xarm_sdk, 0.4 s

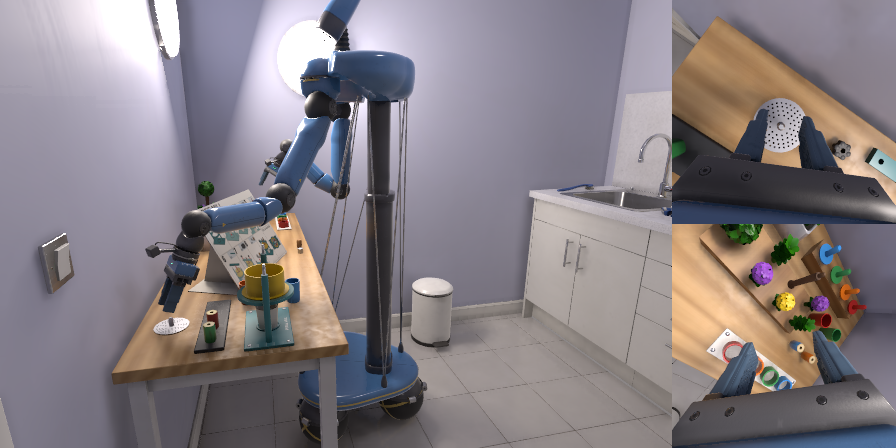R 439 -216 216, 50 0 -87, 85 -21 49, 70. L 402 766 68, 31 31 -90, 70 -72 0, 40. Base. Camera -191 1641 526, 15 -96 -25, -99 -15 -2
right.set_servo_cartesian([438.7, -215.7, 216.1, 150.6, -5.9, 79.7])
right.set_gripper_position(633)
left.set_servo_cartesian([402.2, 766.0, 67.9, -179.8, -26.1, 44.2])
left.set_gripper_position(365)
base.move(0.0, 0.0, 0.0)

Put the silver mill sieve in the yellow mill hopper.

right.set_servo_cartesian([438.9, -215.4, 216.0, 150.6, -5.9, 79.7])
left.set_servo_cartesian([401.0, 765.8, 29.7, -179.7, -26.1, 44.2])
left.set_gripper_position(223)
base.move(0.0, 0.2, 0.0)
